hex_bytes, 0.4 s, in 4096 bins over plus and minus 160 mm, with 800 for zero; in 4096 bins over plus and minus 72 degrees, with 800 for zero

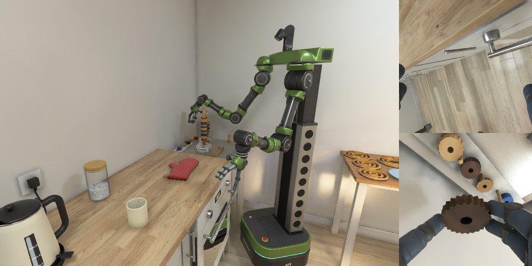R -86 442 1932, -35 92 -19, 46 0 -89, 43, tips 0 -30 145, 12 31 146, -12 29 146. L 134 531 948, -54 74 -40, 59 68 44, 126, tips 0 75 145, 12 -74 147, -12 -74 147. Base. Camera 1513, 0 28 96, 100 1 0

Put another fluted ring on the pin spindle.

8D08BB39C80780B7FBC7C800800800800800800800800800800800800800800800000800800800800800800800800800800800800
